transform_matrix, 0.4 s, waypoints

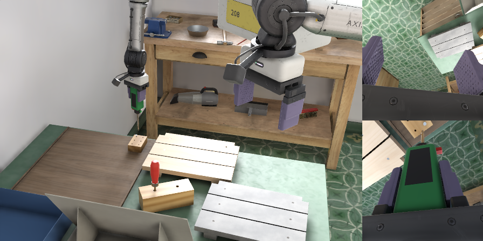R 112 -597 239, 0 0 -100, 25 -97 0, 42. L 461 410 733, 0 0 -100, 0 -100 0, 94. Base. Camera 979 855 1088, -53 -69 -50, -80 60 2
right matrix: 0.967 0.254 0.001 0.112 0.254 -0.967 0.000 -0.597 0.001 0.001 -1.000 0.239; gripper: 0.042
left matrix: 1.000 0.000 0.000 0.461 0.000 -1.000 0.000 0.410 0.000 0.000 -1.000 0.733; gripper: 0.094
base: 0.000 0.000 0.000

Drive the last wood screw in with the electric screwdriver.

right matrix: 0.967 0.254 -0.002 0.120 0.254 -0.967 -0.005 -0.604 -0.003 0.004 -1.000 0.224; gripper: 0.032
left matrix: 1.000 0.000 0.000 0.461 0.000 -1.000 0.000 0.410 0.000 0.000 -1.000 0.732
